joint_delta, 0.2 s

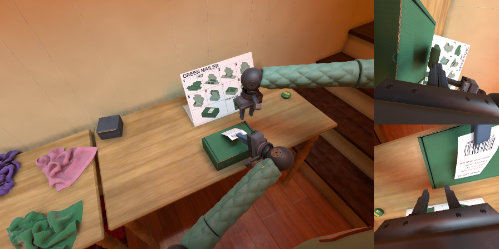R joints 65 55 -81 110 72 -84 56, 702 -286 934, 0 0 -100, 1 100 0, 39. L joints 23 4 -70 108 -46 -95 -24, 613 -192 928, 93 16 -34, 34 0 94, 0. Torso joints 799. Base. Camera 165 169 1659, 64 -19 -75, -40 -91 -11

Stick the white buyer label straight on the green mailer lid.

R500501500500500501499500 L500500500499501502501499 B500500500
